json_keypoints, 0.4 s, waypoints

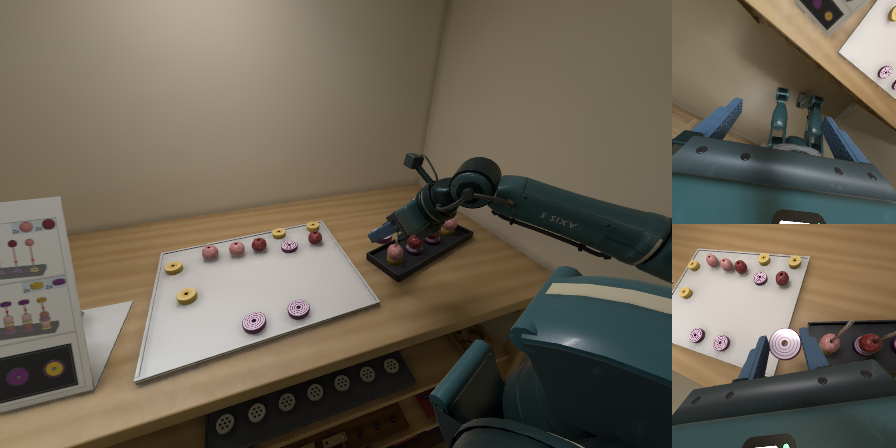R 401 -448 139, 70 10 -70, 13 -99 0, 43. L 376 181 323, 0 0 -100, 0 -100 0, 110. Base. Head -41 31. Camera 97 -59 447, 65 -56 -51, -66 -76 0
{"right": {"points": [316.9, -459.8, 223.6, 397.0, -417.0, 139.2, 405.3, -479.2, 138.9]}, "left": {"points": [375.6, 180.9, 443.3, 375.7, 115.9, 323.3, 375.5, 245.9, 323.3]}, "base": [0.0, 0.0, 0.000], "head": [-0.715, 0.540]}

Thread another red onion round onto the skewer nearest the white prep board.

{"right": {"points": [296.8, -519.2, 260.9, 381.9, -491.1, 176.4, 382.0, -546.1, 176.2]}, "left": {"points": [375.4, 180.6, 443.5, 375.5, 115.7, 323.5, 375.3, 245.7, 323.5]}, "head": [-0.714, 0.540]}
